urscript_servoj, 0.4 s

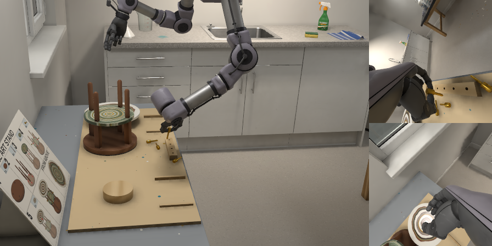R joints 0 26 119 -147 92 -82, 430 -187 1144, 22 73 -65, 34 -68 -65, 27, tips 16 26 124, 22 68 126, 5 67 125, -11 40 66, -27 38 59. L joints -19 27 77 -110 86 9, 210 252 906, 29 -38 -88, 78 62 -1, 2, tips 15 -34 108, 22 -57 109, 5 -45 63, -12 -43 55, -28 -40 51. Torso joints 784. Base. Camera 405 1841 1629, -15 -91 -39, -99 15 3
servoj([0.0024, 0.4470, 2.0799, -2.5633, 1.6089, -1.4284]) # right
rq_move(184) # right
set_thumb([0.016, 0.026, 0.124]) # right
set_index([0.022, 0.068, 0.126]) # right
set_middle([0.005, 0.067, 0.125]) # right
set_ring([-0.011, 0.040, 0.066]) # right
set_little([-0.027, 0.038, 0.059]) # right
servoj([-0.3350, 0.4767, 1.3500, -1.9131, 1.4932, 0.1645]) # left
rq_move(250) # left
set_thumb([0.015, -0.034, 0.108]) # left
set_index([0.022, -0.057, 0.109]) # left
set_middle([0.005, -0.045, 0.063]) # left
set_ring([-0.012, -0.043, 0.055]) # left
set_little([-0.028, -0.040, 0.051]) # left
set_torso([0.784])
set_base([0.000, 0.000, 0.0000])

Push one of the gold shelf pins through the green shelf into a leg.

set_thumb([0.015, 0.025, 0.125]) # right
set_index([0.023, 0.068, 0.126]) # right
set_middle([0.005, 0.068, 0.125]) # right
servoj([-0.3718, 0.4909, 1.3729, -1.8475, 1.3836, -0.1338]) # left
rq_move(255) # left
set_thumb([0.016, -0.040, 0.106]) # left
set_index([0.021, -0.050, 0.107]) # left
set_middle([0.005, -0.045, 0.062]) # left
set_little([-0.027, -0.040, 0.051]) # left
